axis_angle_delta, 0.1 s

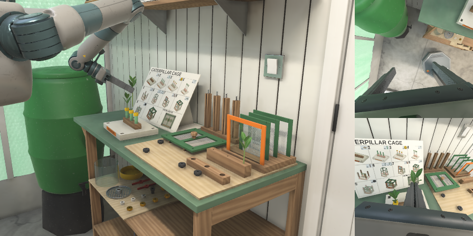R 619 -101 202, 59 -61 -52, -72 -70 -1, 2. L 396 421 338, 0 0 -100, 0 -100 0, 128. Base. Camera -484 -1012 456, 83 50 -26, 52 -86 0

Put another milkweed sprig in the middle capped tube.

right position: 0.4 1.4 -1.3; rotation: -0.41 -0.21 0.89 2.7; gripper: 0.0
left position: 0.0 -0.1 0.0; rotation: 0.72 -0.69 -0.05 0.1
